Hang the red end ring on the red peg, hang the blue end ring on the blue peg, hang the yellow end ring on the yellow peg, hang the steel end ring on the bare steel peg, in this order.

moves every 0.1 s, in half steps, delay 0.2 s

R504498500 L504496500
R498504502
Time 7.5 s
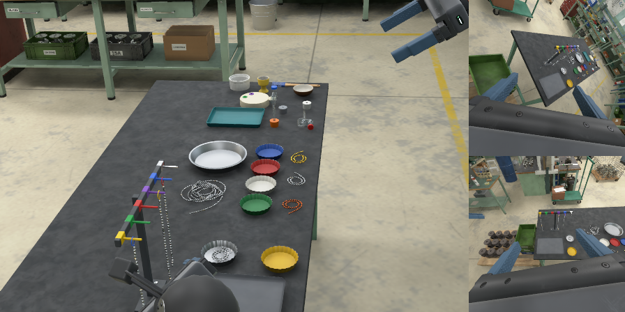C528 R563591516415552510503487599110e672642583 L466645418466554577571461559110e486712296

R489512507500500500493
R473528515498502500500
R456542525498502500494 L502498500
R441556532498502500500
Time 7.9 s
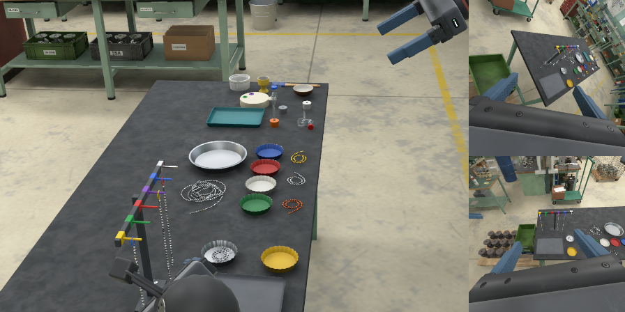C528 R560593517416553510504487599103e671643583 L466645418466554577571461559110e486712296

R433564535498502500494
R430570538498504500500
R430570538498504500494
R430570538
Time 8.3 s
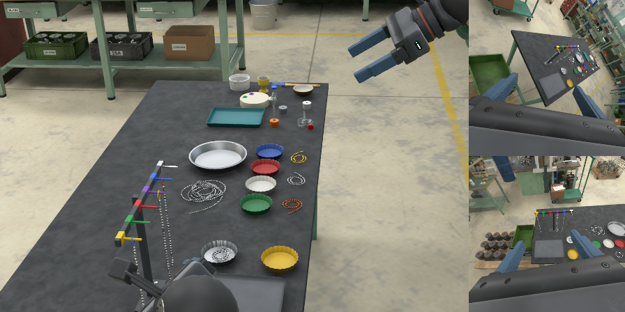C528 R547605524416553510505489599091e668652582 L466645418466554577571461559110e486712296

R430570538496502500494
R430570540496504500500
R428570540496504502494
R428570538498504502500
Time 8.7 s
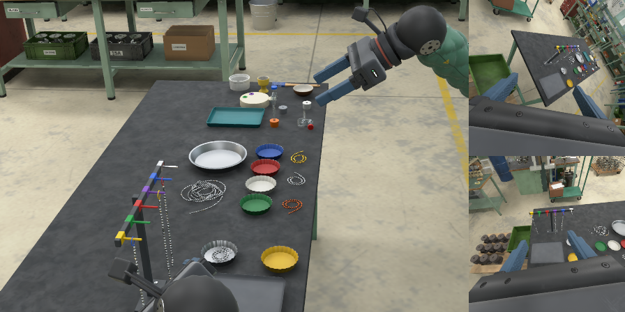C528 R531621532416554511507491599079e664663581 L466645418466554577571461559110e486712296

R430568538498504500493
R428570538
R428570540498502500494
R430568538498504500500e466538485
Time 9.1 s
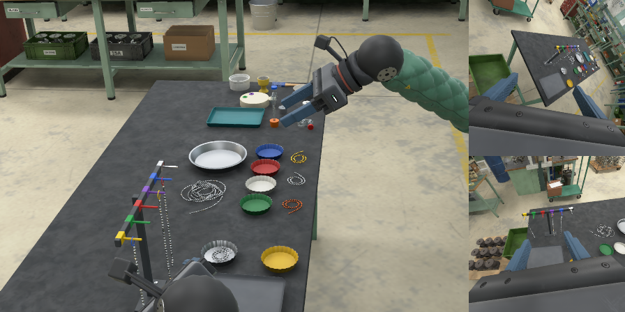C528 R517634539417554512509492599066e658673578 L466645418466554577571461559110e486712296

R430568540496504500494
R428570538
R430568538498504502494
R428570538498504502500
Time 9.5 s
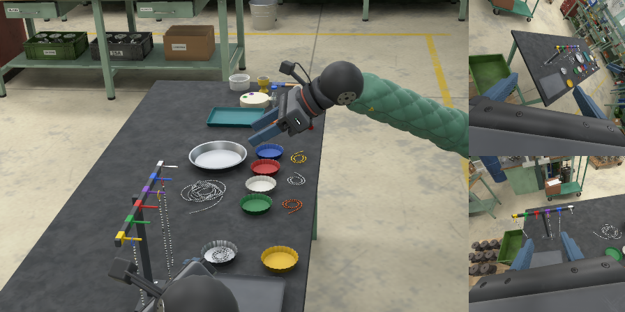C528 R501649548417555512511495599054e651681575 L466645418466554577571461559110e487712296

R428566540498504500494
R428568540496504500500
R428568538496504500494
R430568540
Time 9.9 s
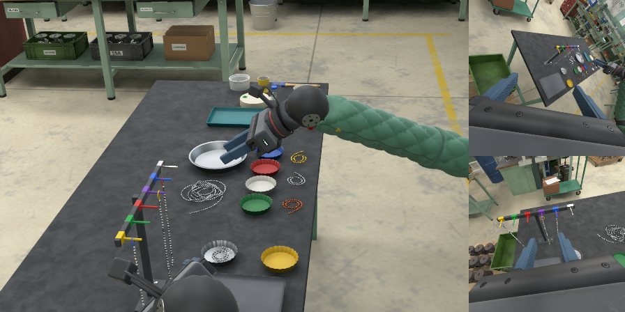C528 R483667557417555513513497599042e643688571 L466645418466554577571461559110e487712296

R430566538498502502493
R434564537498504502500
R437558535498504500500e445512478
R453542527
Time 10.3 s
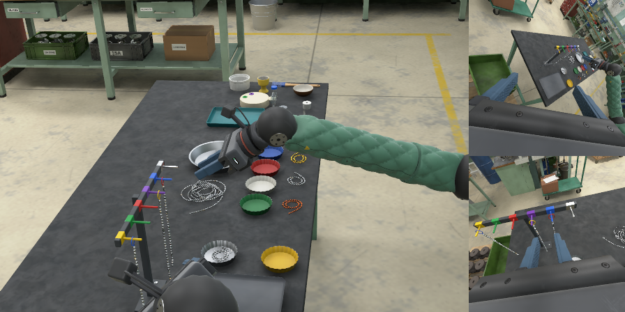C528 R469680564418555513515499599029e633694567 L466645418466554577571461559110e487712296

R468528519
R485514510498502502500
hold
hold
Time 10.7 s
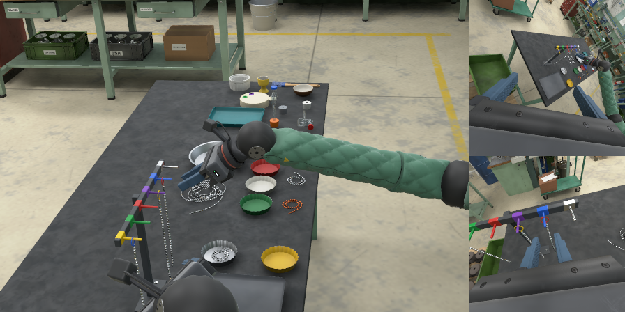C528 R458691570418555514516500599029e625696563 L465645418466554577571461559110e486712296

hold
hold
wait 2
R506494501
hold
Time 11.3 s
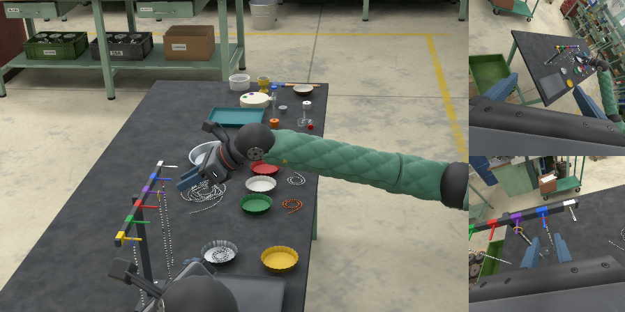C528 R457691570418555514517500599029e624697563 L466645418466554577571461559110e486712296

hold
hold
hold
R492494501500498500500
R480494504500496500500
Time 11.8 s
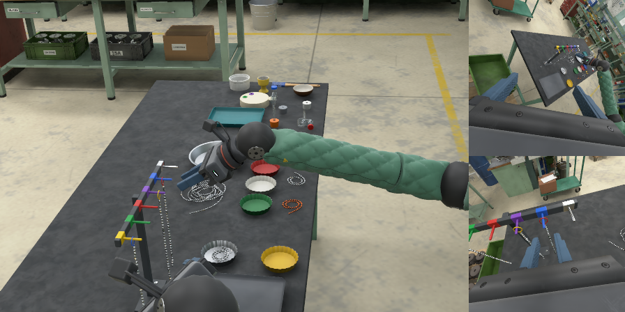C528 R458691570418555514517500599029e625697563 L466645418466554577571461559110e486712296

R462494506500494502500
R452496507500492502500
R456494507500494502500
R470496505
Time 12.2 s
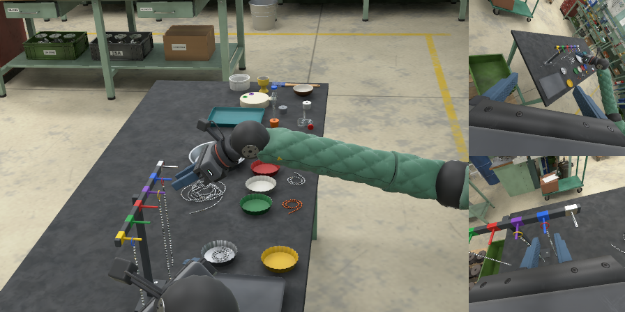C528 R453691571417555512514500599029e621695562 L466645418466554577571461559110e486712296

R488496503
R498494500
hold
R504496500502500500494
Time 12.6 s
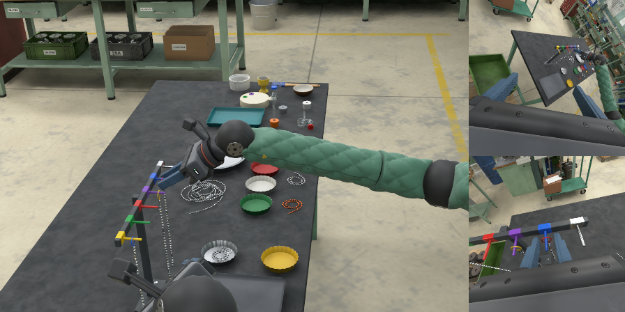C528 R446691572417554510512500599029e614693561 L465645418466554577571461559110e486712296

hold
R502496500500500500494
R502496500498500502494
hold
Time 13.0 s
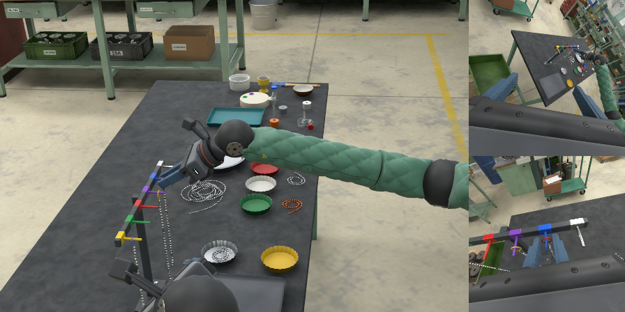C528 R446691572417554510512499599023e614693561 L466645418466554577571461559110e486712296

R504496500500500500494
R504496500
R504496500500500500494
hold
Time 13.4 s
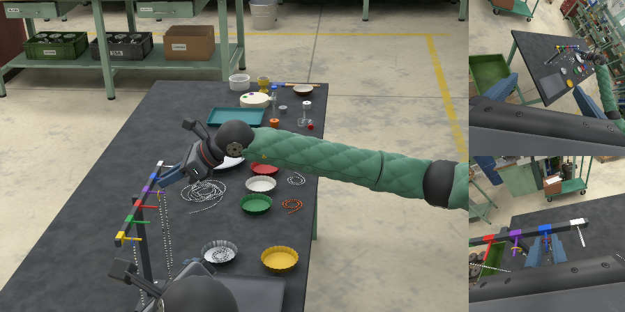C528 R446691572416554510512500599019e614693560 L466645418466554577571461559110e486712296

hold
R512492499
R522490496
R530490495
R536494494
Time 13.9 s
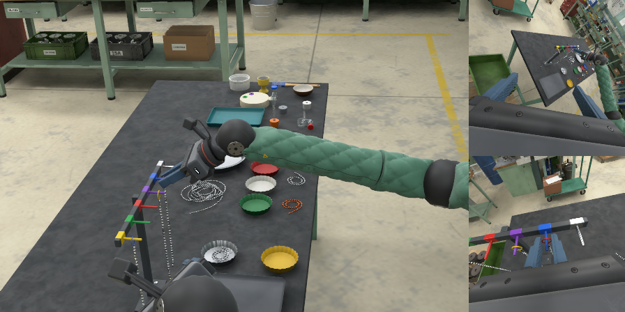C528 R447690572416554510512500599019e615693561 L466645418466554577571461559110e486712296

R536496496
R533498492
R531496485
R532496477500502500500
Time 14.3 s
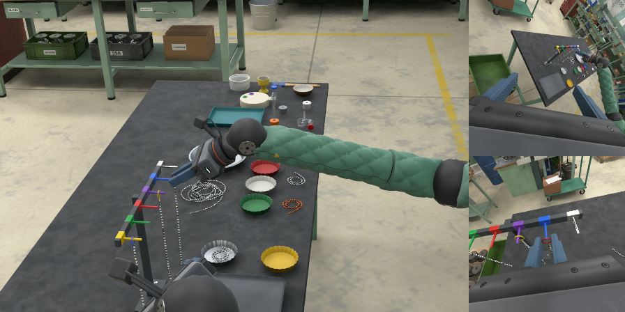C528 R453689571416554510512500599019e620694562 L466645418466554577571461559110e486712296

R524496461500504500500
R512498446500504498500
R497498438500504498500
R485496437500504500500
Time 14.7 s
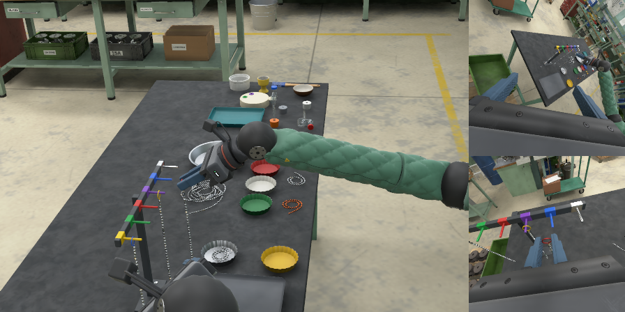C528 R458689565417554511514500599019e625697563 L466645418466554577571461559110e486712296

R482498440500506500500
R484496439500506498500
R484496439500506498500
R484496445
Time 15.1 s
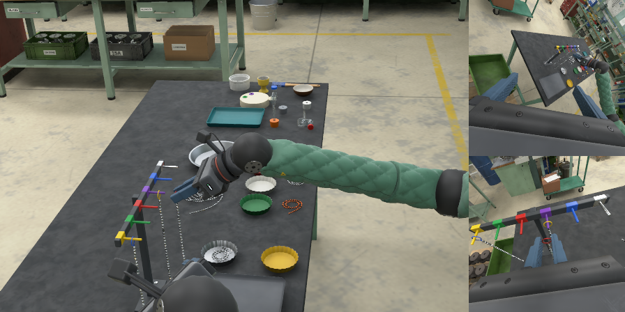C528 R455689552418555514517500599019e620700560 L465645418466554577571461559110e486712296

R488496459500504500500
R493496475
R497496486
hold
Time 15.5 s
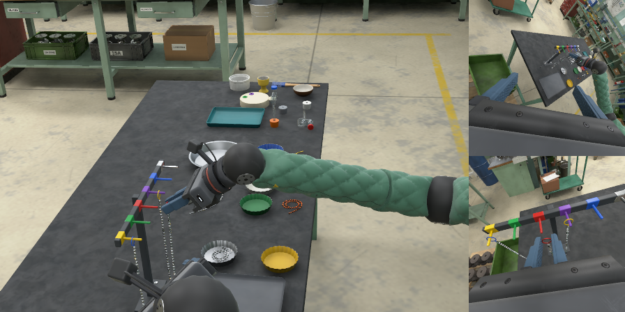C528 R451689543419556517520500598019e613701556 L466645418466554577571461559110e486712296

hold
hold
hold
hold
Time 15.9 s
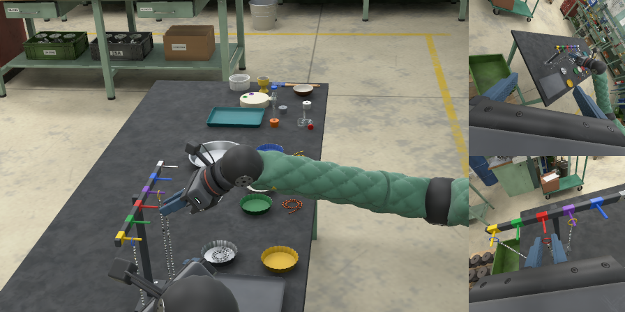C528 R451689541419556517520500598019e612702555 L466645418466554577571461559110e486712296

R496496500
R488496503
R478496504
R470498505
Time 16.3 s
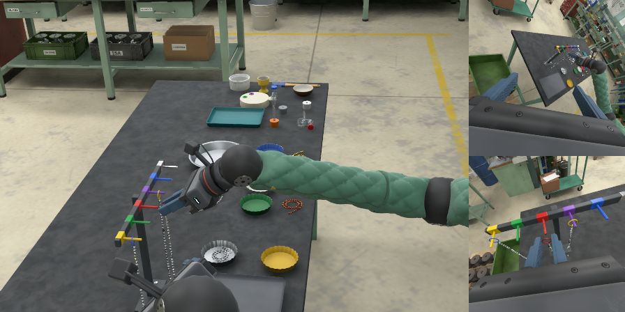C528 R450689541419556517520500598019e612702555 L466645418466554577571461559110e486712296

R468498503e465486490
R474498505
R482500504
R490502503500500500510
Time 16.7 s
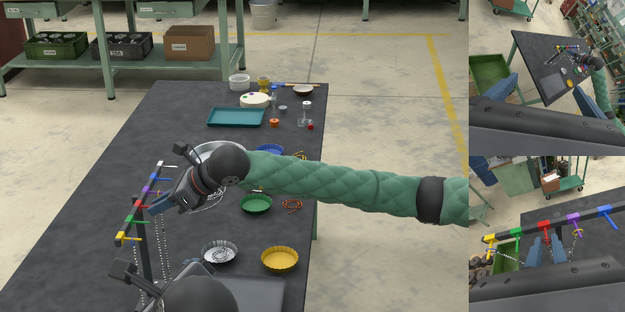C528 R443690542419556517520500598019e607700553 L466645418466554577571461559110e486712296

R496500500
hold
hold
hold
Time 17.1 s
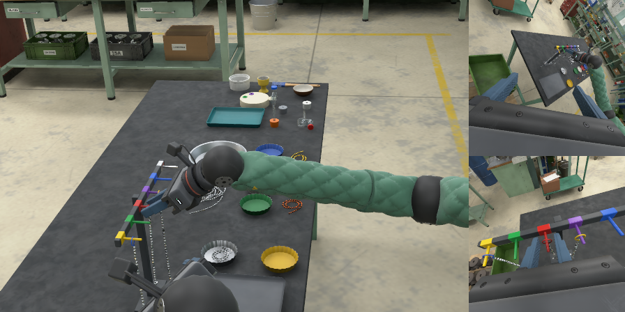C528 R440690543419556517520500598029e604699553 L466645418466554577571461559110e486711296

hold
hold
hold
R516496498
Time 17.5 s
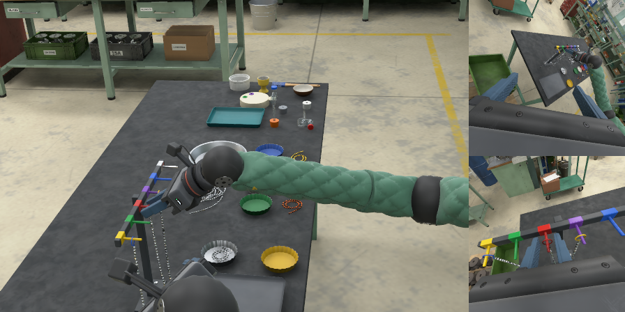C528 R440690543419556517520500598029e604699553 L466645418466554577571461559110e486712296

R530496497
R552496493
R567496485
R560498463
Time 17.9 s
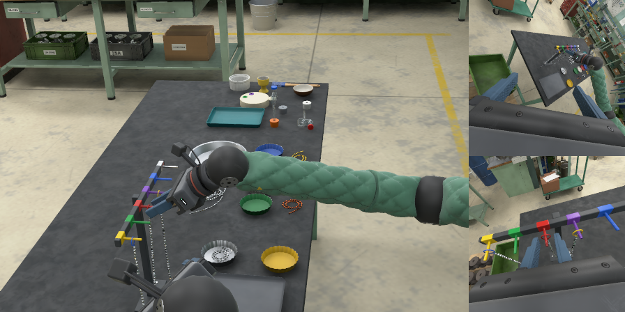C528 R444690542419556517520500598029e606699553 L466645418466554577571461559110e486712296

R537498436500498500500
R505498413500496498500
R482500403500496498500
R476500406
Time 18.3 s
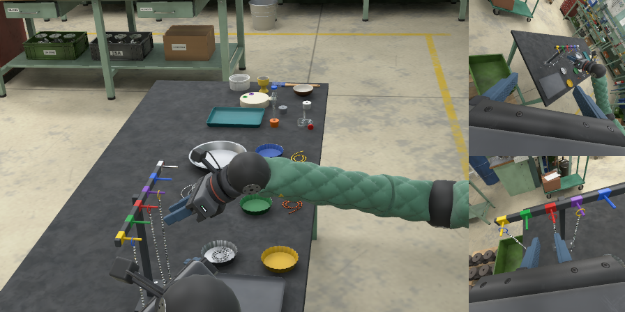C528 R454690532419556516520500598029e613703555 L466645418466554577571461559110e486712296

R479498420500498498500 L504496500
R488496443
R494494464500498500500
R500498484 L506496501
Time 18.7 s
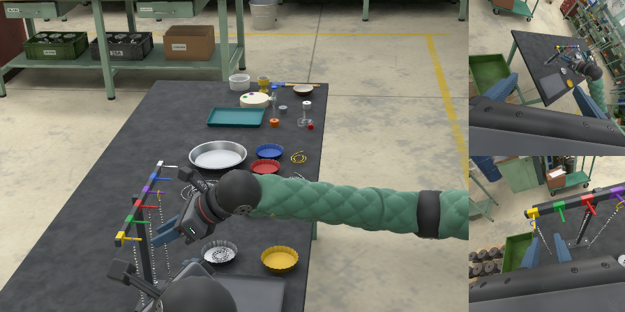C528 R448691514419557515518500598029e604706548 L465645418466554577571460559110e486711296

R501496494
hold
hold
hold
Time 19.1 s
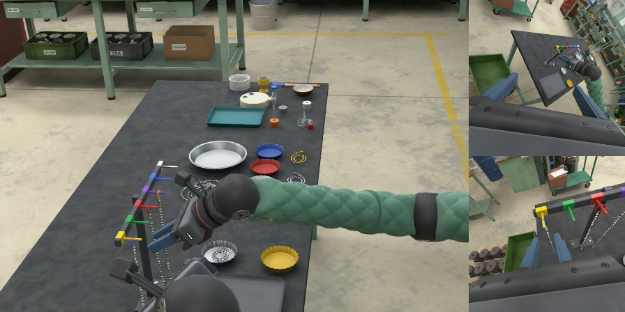C528 R448691511419557514517500599029e602706546 L466645418466554577571461559110e486711296

hold
R494496501 L504496500
R482496504500500502500
R464496506
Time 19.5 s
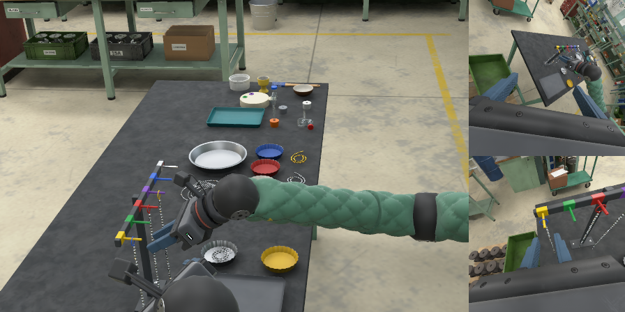C528 R447691511419557514517500599029e601706546 L466645418466554577571461559110e486711296

R454498507500500502500
R458496506
R472496505500500502500
R488494503
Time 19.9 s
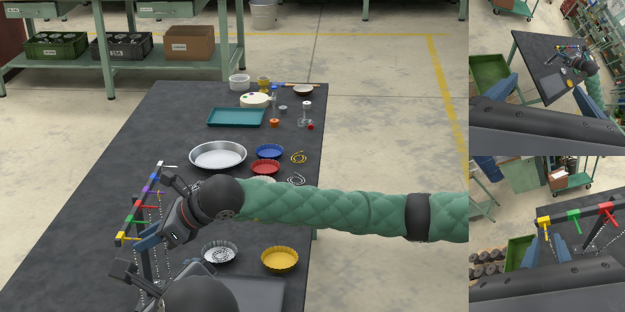C528 R439691512419556514517500599029e596704544 L466645418466554577571461559110e486711296

hold
R504496500
R502496500500500500494
hold
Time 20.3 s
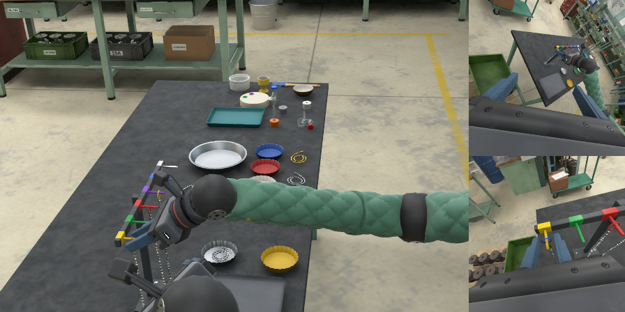C528 R436691513418556514517500599029e594704543 L466645418466554577571461559110e486711296

hold
R504498500500500500494
hold
R504496500500500502494
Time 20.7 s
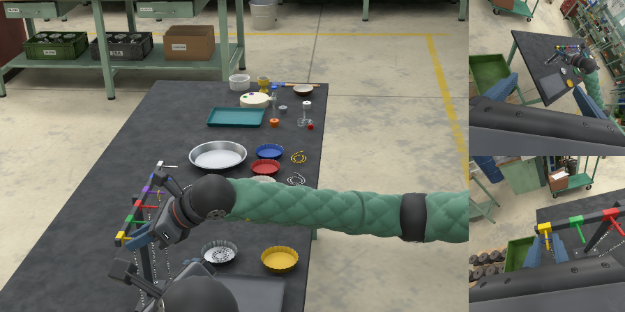C528 R436691513418556514517500599019e594703543 L466645418466554577571461559110e486711296

hold
R504496500500500500494
hold
hold
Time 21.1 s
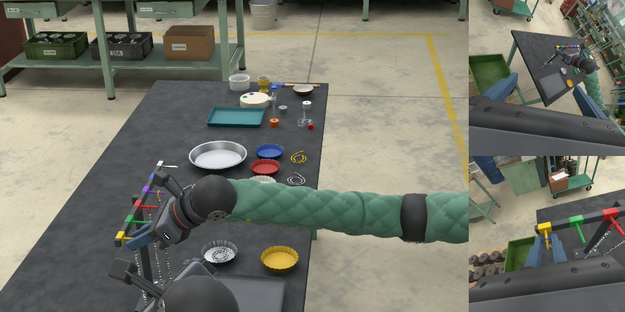C528 R436691513418555514517500599019e594704543 L466645418466554577571461559110e486711296

hold
R510492499
R520490498
R528490497
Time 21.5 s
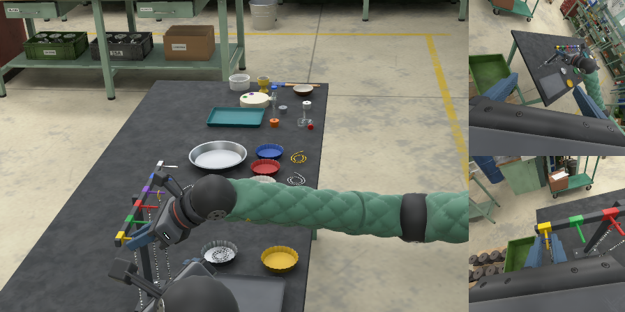C528 R436691513418556514517500599019e594704543 L466645418466554577571461559110e486711296

R532492497
R532494495
R530496499e515502508
R534498513e522500514
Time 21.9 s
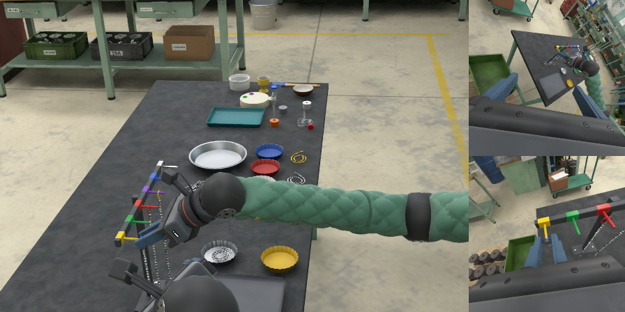C528 R442689512418555514517500599019e597704544 L466645418466554577571461559110e486711296

R538498534e530500519
R539498566498502500500e541498528
R534496597
R527496618500504502500
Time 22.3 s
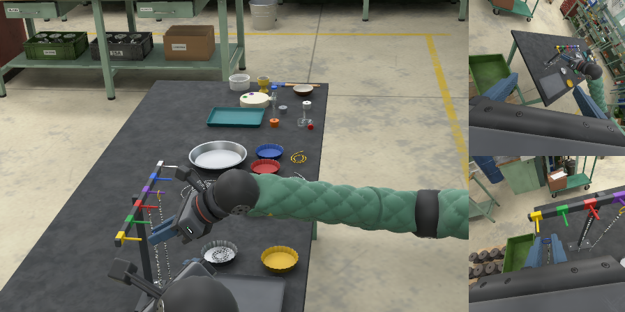C528 R448689516418556514517500599019e603705548 L466645418466554577571461559110e486711296

R519496623
R515498627500504502500
R516496629
R515496623500504502500
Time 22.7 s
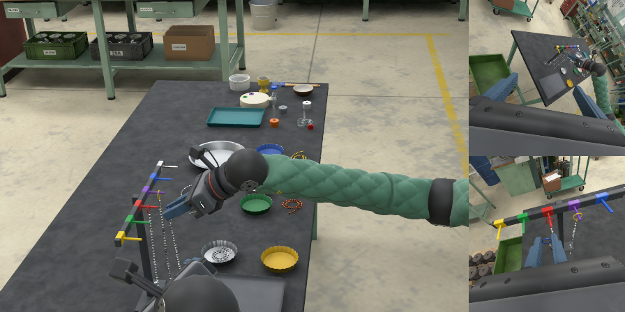C528 R453690541418555516519500598019e613703555 L466645418466554577571461559110e486711296

R514494613
R509494586
R506494556500502500500
R505498524
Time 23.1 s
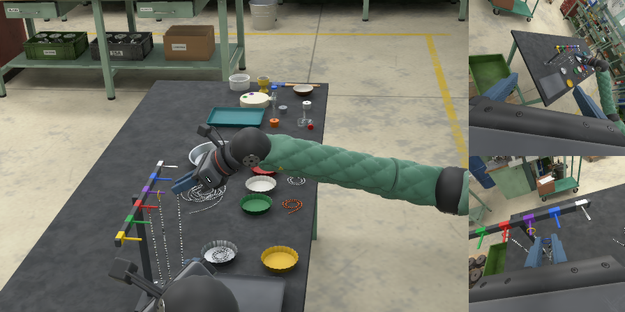C528 R455690563418554518521500598019e621698561 L466645418466554577571461559110e486712296

hold
R504498500
hold
hold
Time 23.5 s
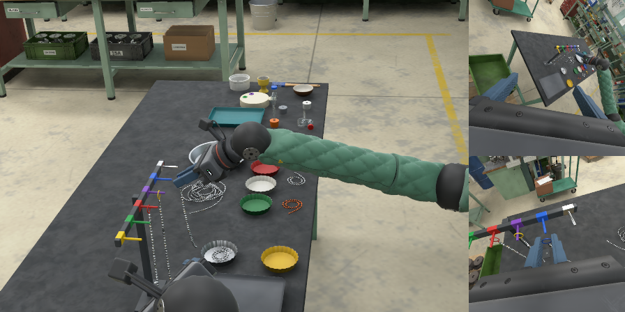C528 R456689570418555518522500598019e622697562 L466645418466554577571461559110e486712296

hold
R496496502
R488496503
R476496503
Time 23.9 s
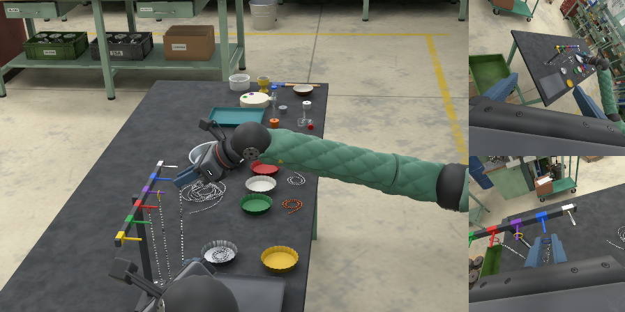C528 R456690571418555518522500598019e622697562 L466645418466554577571461559110e486712296

R470496503
R468496505
R472496505
R480500502
